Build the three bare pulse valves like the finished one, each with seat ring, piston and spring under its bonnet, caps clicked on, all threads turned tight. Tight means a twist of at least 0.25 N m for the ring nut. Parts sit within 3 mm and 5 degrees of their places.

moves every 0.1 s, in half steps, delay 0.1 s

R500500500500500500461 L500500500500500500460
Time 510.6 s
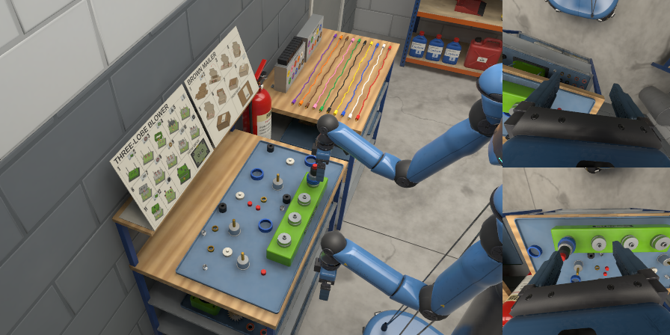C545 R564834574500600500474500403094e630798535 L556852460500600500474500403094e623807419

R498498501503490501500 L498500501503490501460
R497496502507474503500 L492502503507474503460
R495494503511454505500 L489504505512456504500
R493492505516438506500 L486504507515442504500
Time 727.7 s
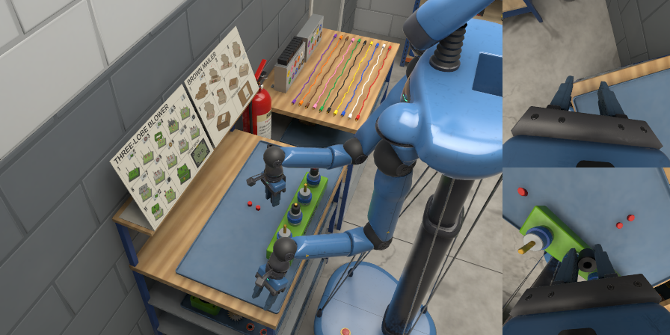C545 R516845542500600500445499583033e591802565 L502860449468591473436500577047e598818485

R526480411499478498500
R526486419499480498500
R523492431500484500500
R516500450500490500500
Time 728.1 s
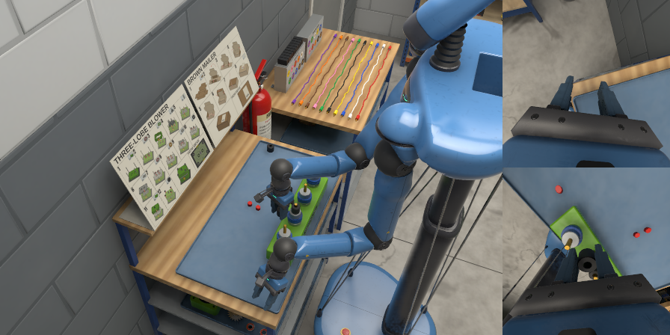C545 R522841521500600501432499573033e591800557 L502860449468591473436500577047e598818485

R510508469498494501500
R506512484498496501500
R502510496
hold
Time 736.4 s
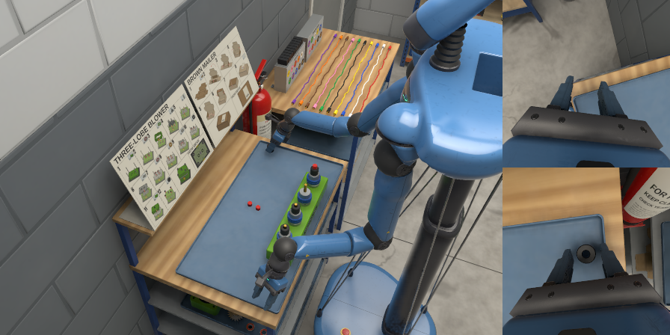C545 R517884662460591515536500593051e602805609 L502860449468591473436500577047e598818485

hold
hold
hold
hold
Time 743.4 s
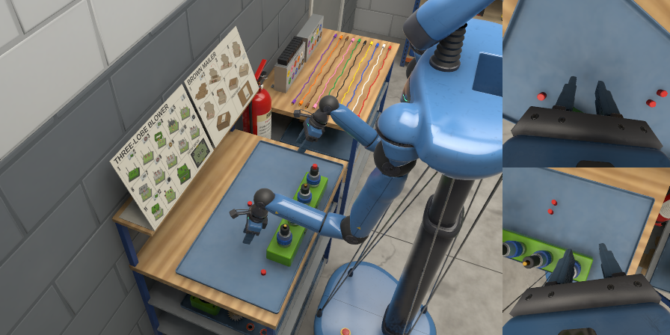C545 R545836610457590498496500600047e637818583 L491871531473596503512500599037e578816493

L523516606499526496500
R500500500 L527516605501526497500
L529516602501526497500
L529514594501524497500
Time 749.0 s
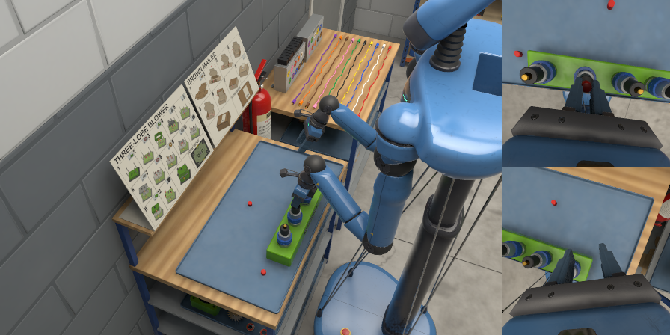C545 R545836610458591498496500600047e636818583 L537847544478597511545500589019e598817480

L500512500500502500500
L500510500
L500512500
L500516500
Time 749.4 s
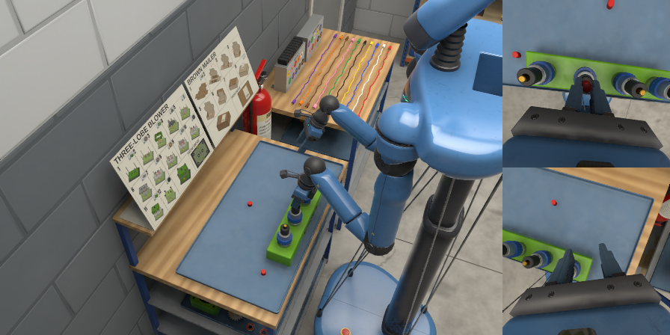C545 R545835610458591498496500600047e636817583 L537848544478597511546500589019e598817479

L500522500
L498526501
L498528501
hold
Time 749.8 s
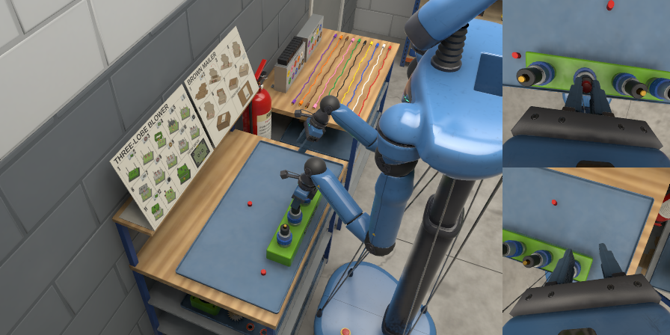C545 R546835610457590498496500600047e636817583 L537848544477597512546500589019e598817479

L500526500499500496500
L500526500
hold
hold
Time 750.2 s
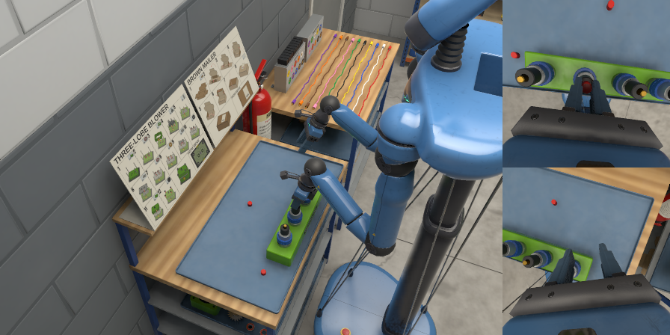C545 R546835610457590498496500600047e636818583 L537848544477597512545500589019e598817479

L500518500
L500512500
L502506499
L502500499
L502498499
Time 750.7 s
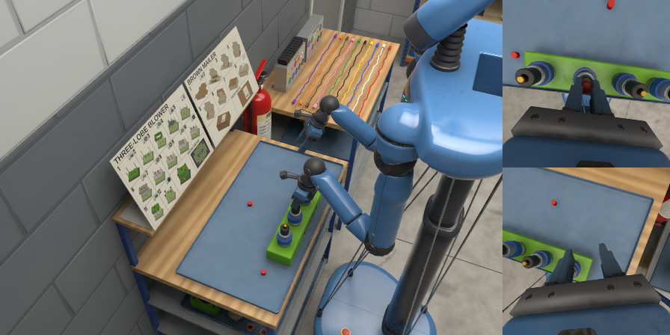C545 R545836610458591498496500600047e636818583 L537848544478597512545500589019e598817479

L502496499
hold
hold
L502496499500500500518
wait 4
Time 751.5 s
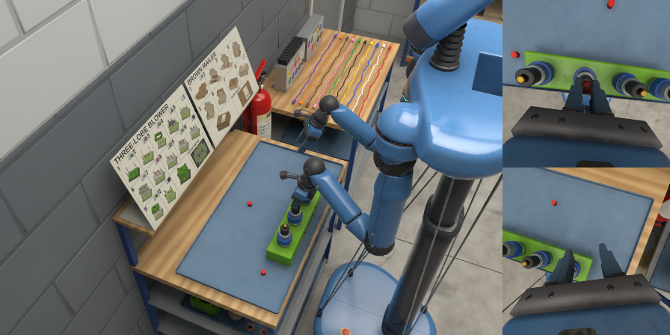C545 R545836610458591498496500600047e636818583 L537848544478597512545500589026e598817479

hold
L498490501
L497474502
L485472513
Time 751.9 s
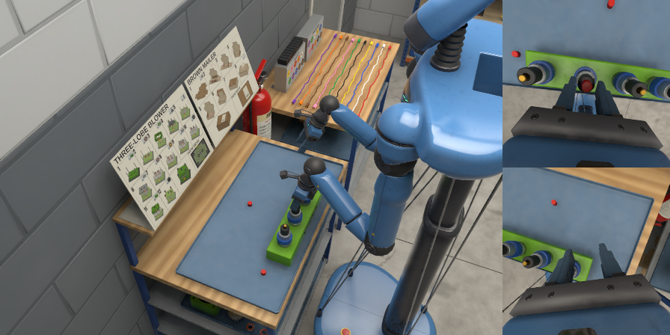C545 R545836610458591498496500600047e636818583 L537846544478597512545499589037e597817480

L464484530500498500500
L448506544
L438532551
L434550553
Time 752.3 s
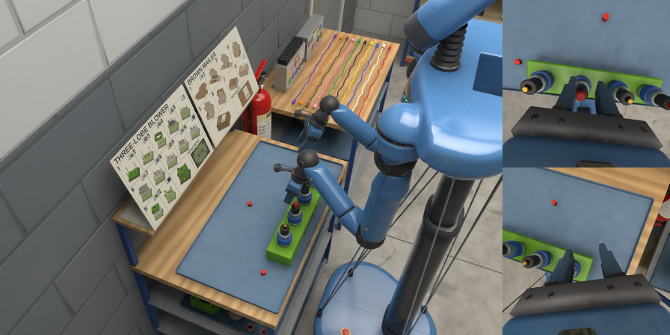C545 R545836610458591498496500600047e636818583 L526846552478597511545500589037e589817490

L434558553
L436560552
L437560549
L437560549
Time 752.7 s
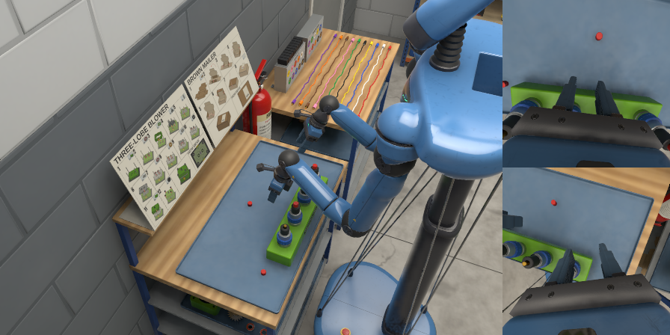C545 R545836610458591498496500600047e636818583 L513858563479597511545500589037e578815500

L436560552
L441556548500502500500
L448550541
L460540533
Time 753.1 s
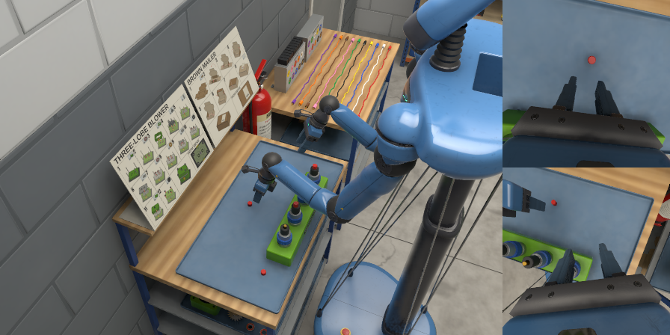C545 R545836610458591498496500600047e636818583 L499871573479597511545500589037e567809512

L470528523
L480518516
L488510508
L495506503
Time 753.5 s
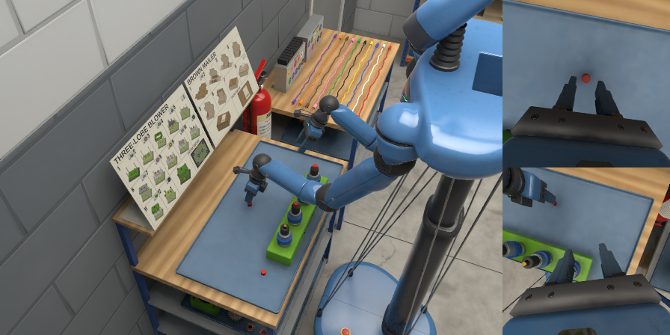C545 R545836610458591498496500600047e636818583 L493877578479597511545500589037e561805517

hold
hold
hold
L500520500
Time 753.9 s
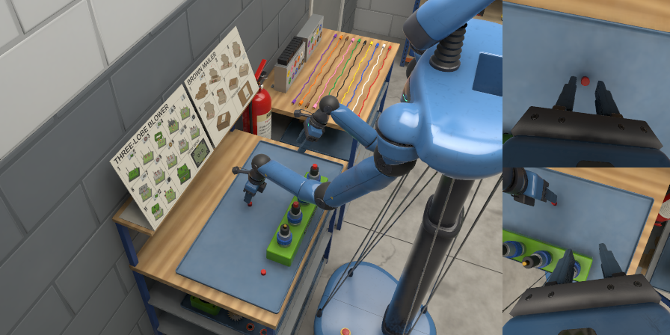C545 R545836610458591498496500600047e636818583 L493877578479597511545500589037e561805517

L500538500
L500540500
L500534500
L500522500
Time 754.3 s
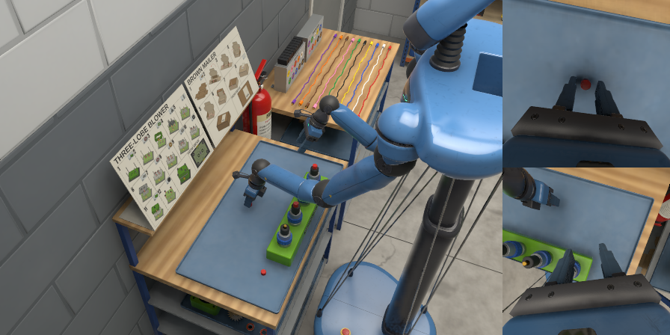C545 R545836610458591498496500600047e636818583 L492886578479597511545500589037e559803519

L502512499
hold
hold
hold
L500500500
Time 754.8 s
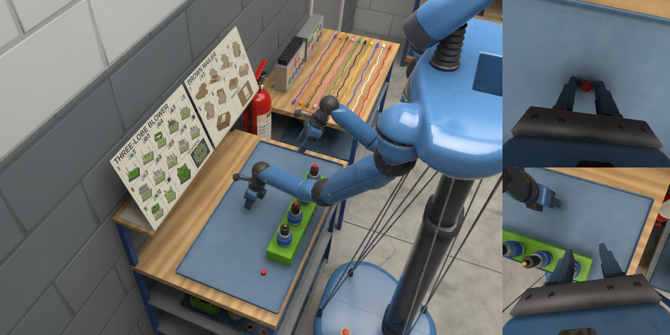C545 R545836610458591498496500600047e636818583 L493887578479597511545500589037e559803519

L500500500501500502463
hold
hold
hold
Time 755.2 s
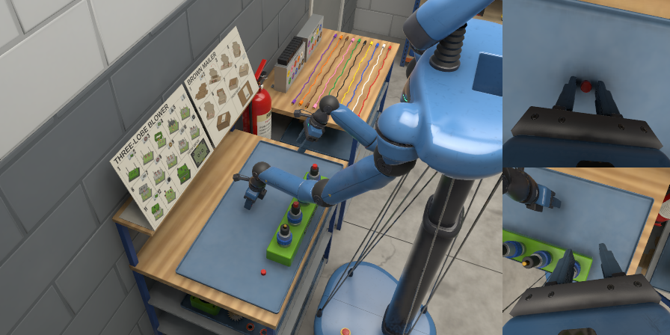C545 R545836610458591498496500600047e636818583 L493887578478597512545499589037e559803519

hold
hold
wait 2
L500498500
L502484499
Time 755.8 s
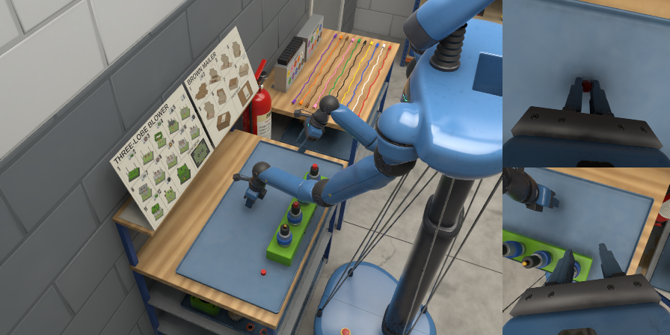C545 R545836610458591498496500600047e636818583 L493887578478597512545499589019e559803519

L509466499
L522452497499502498500
L539446493497506499500
L555440488498508501500
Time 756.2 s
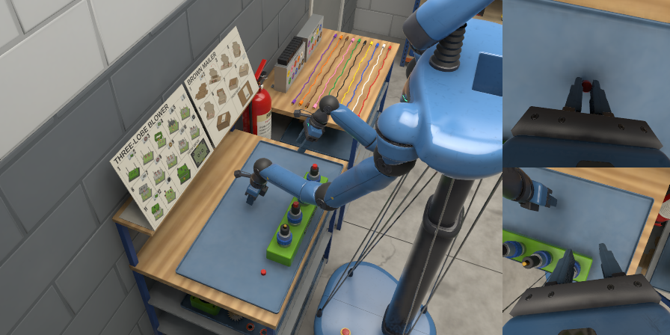C545 R545836610458591498496500600047e636818583 L496879578479597512546500589019e565807514

L569438487500508500500
L574438488500508500500
L574438488500510500500
L573438486499512498500
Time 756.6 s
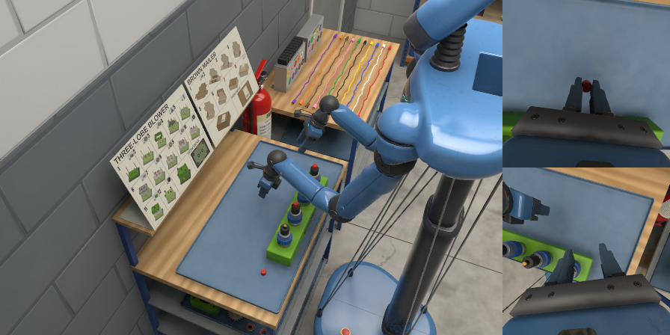C545 R545836610458591498496500600047e636818583 L513863575478597513553500585019e576813506

L574438488499512498500
L574438488499512498500
L576440486499512498500
L576440486499514498500
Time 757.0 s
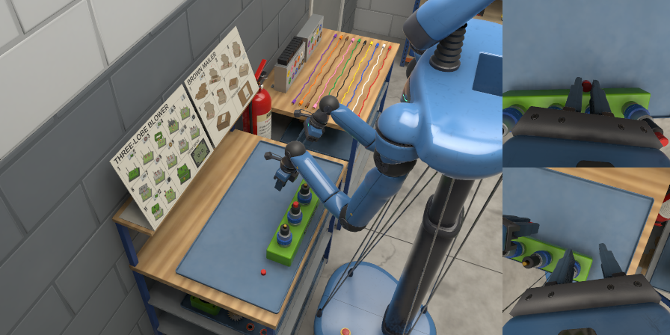C545 R545836610458591498496500600047e636818583 L530849572480597515561500579019e584816500

L576444486500514500500
L572458489500514500500
L564476490499514498500
L544500494499510498500
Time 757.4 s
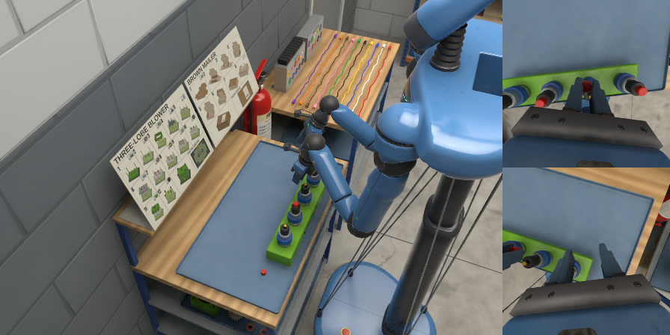C545 R545836610458591498496500600047e636818583 L544840569481597517568501573019e589817495

L522518497
L509520499502502499500
L503514501
hold
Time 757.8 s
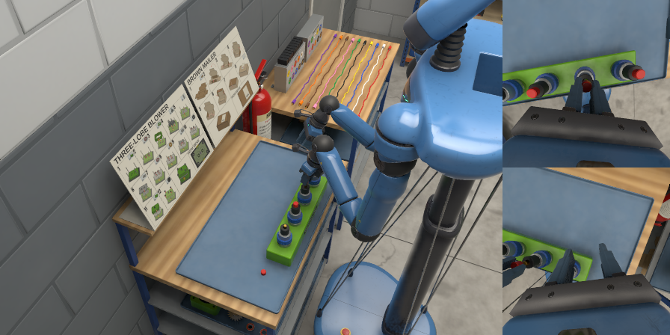C545 R545836610458591498496500600047e636818583 L548843569483597517571500571019e590817492

hold
L500500500
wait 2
L500506500
L500512500
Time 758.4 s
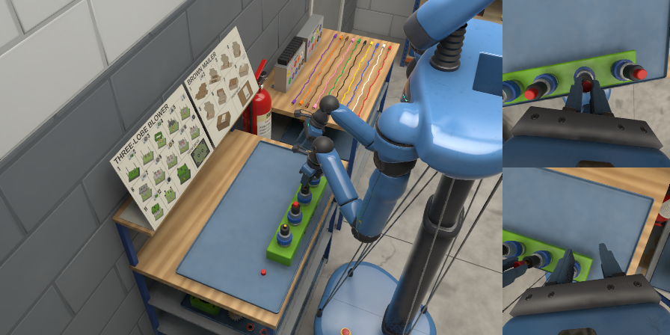C545 R545836610458591498496500600047e636818583 L548844569483597518571500571019e591817492

L502512499
L500510500
L500510500
L500510500
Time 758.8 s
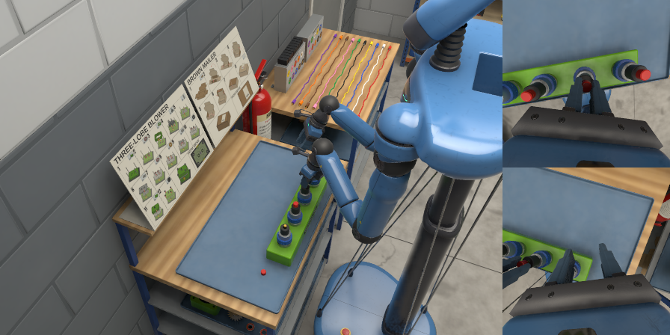C545 R545836610458591498496500600047e636818583 L548846569482597518570500571019e591817491

L500510500
L500512500
L500516500
L500520500
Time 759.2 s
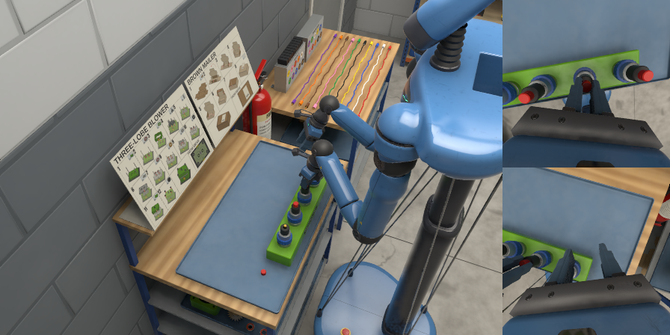C545 R546835610458591498496500600047e636817583 L548848569482597518570500571019e591817490

L498524501
L498526501
L498528501496500498500
hold
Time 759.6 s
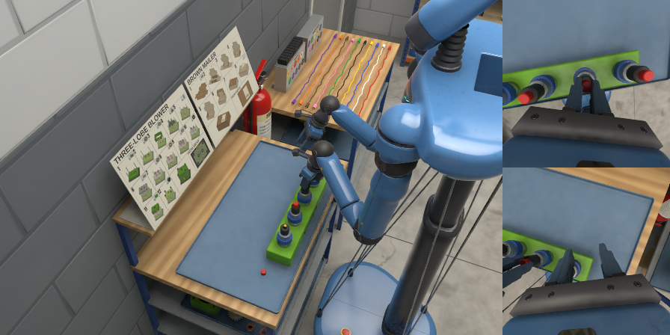C545 R546835609457590498496500600047e636817583 L548848569481596519570500571019e591817490

hold
hold
L500518500
L500512500
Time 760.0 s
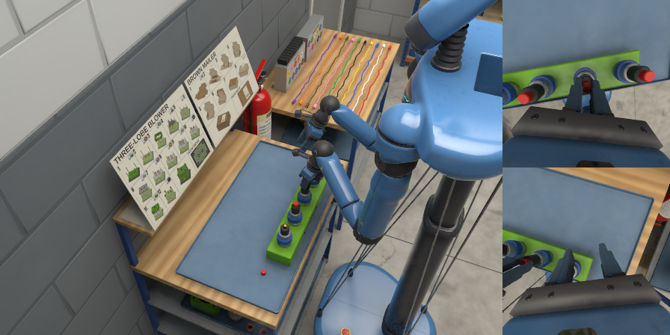C545 R546835610458591498496500600047e636818583 L548848569481597518570500571019e591817490

L500506500
L502502499
L502498499
L502496499
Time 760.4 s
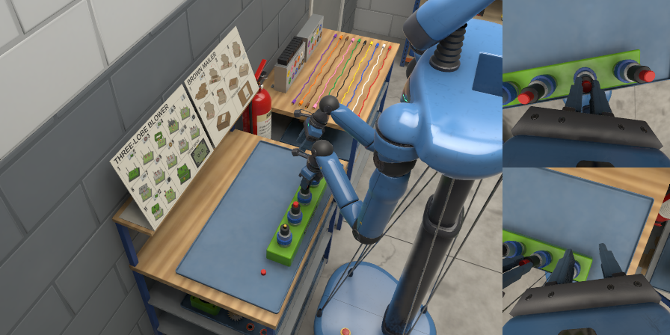C545 R545836610458591498496500600047e636818583 L548848569482597517570500571019e591817490

hold
hold
L502496499500500500518
hold
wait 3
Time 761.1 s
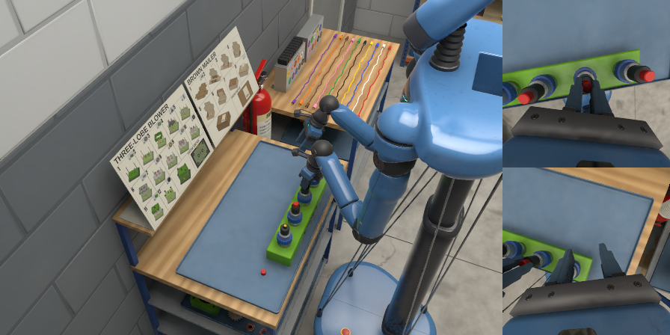C545 R545836610458591498496500600047e636818583 L548848569482597517570500571021e591817490

hold
L500500500
hold
L498490501
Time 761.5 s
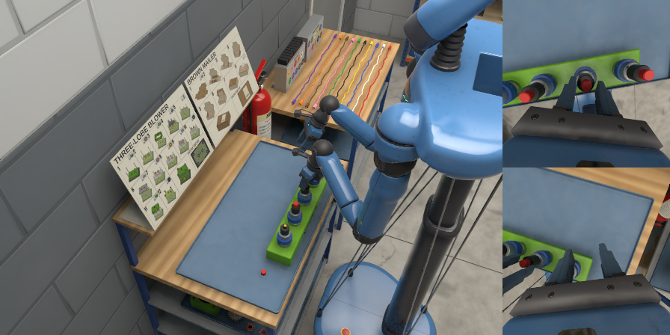C545 R545836610458591498496500600047e636818583 L548848569482597517570500571037e591817491

L497474499
L486462487500496500500
L467458474500488500500
L447468459500480500500
